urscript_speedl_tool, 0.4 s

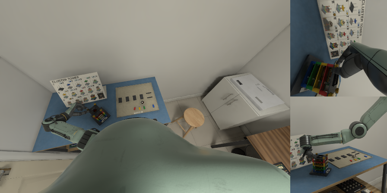R -513 787 351, 65 70 31, -43 0 90, 2, tips 18 41 149, 21 70 150, 8 54 77, -13 50 69. Base. Camera 941, 0 85 53, 100 0 0

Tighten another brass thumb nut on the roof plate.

speedl(in_tool([0.001, 0.001, 0.000, 0.21, 0.00, 0.20]), a=5)
rq_move(255)
set_thumb([0.000, 0.000, 0.000])
set_index([0.000, 0.000, 0.000])
set_middle([0.000, 0.000, 0.000])
set_ring([0.000, 0.005, -0.004])
set_base([0.000, 0.000, 0.000])
